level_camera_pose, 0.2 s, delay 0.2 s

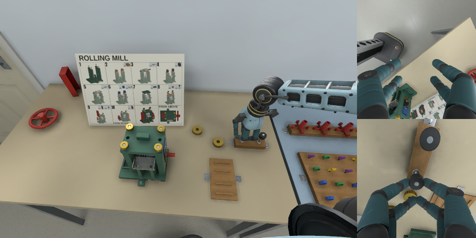R 239 562 372, -8 100 -2, 19 0 -98, 19, tips 19 -17 130, 19 18 130, -19 6 127, -19 -6 127. L -460 359 85, 1 100 0, -72 1 70, 56, tips 19 36 131, 19 -36 131, -19 -36 131, -19 36 131. Base. Camera 1488, 0 78 62, 100 0 0
R560641343492600498519500402019t500500500i500500500m500500500r500500500 L385590271501600500428501570056t500500500i500500500m500500500r500500500 B500500500

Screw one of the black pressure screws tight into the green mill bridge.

R558627342492600498531501405004t500515494i500476489m500490494r500510494 Lr500501500
